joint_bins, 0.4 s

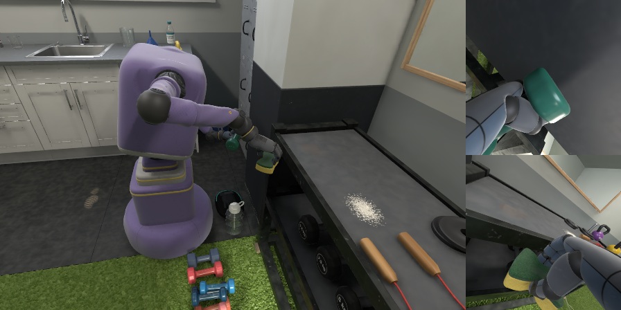R joints 49 106 -53 132 39 -52 93, 459 -490 846, 19 2 -98, 81 -56 15, 33, tips 17 15 107, 26 63 107, 7 63 107. L joints 24 18 -68 83 64 47 135, 477 22 701, 54 -30 78, -69 37 62, 0, tips 17 -40 103, 26 -43 105, 7 -43 105. Torso joints 196. Camera 178 -1210 1380, 16 81 -56, 98 -18 2

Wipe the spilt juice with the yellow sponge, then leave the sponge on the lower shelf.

112 100 87 120 49 140 167 56 128 128 128 128 128 128 128 128 128 128 128 128 128 128 128 128 0 128 128 128 128 128 128 128 128 128 128
